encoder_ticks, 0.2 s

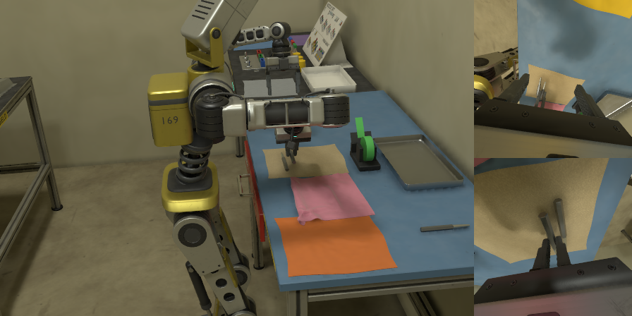R joints 89 3 -109 106 75 -48 20, 300 140 921, 1 42 -91, -100 2 0, 13. L joints 132 94 -119 122 107 -94 -57, 310 346 1063, 0 -25 -97, 100 3 -1, 90. Torso joints 459. Base. Camera 41 -1479 1713, 4 90 -44, 100 -8 -6
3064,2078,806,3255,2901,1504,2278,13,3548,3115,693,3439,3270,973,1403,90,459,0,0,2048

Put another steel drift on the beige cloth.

3049,2077,795,3246,2885,1512,2277,0,3548,3115,693,3439,3270,973,1403,90,459,0,0,2048
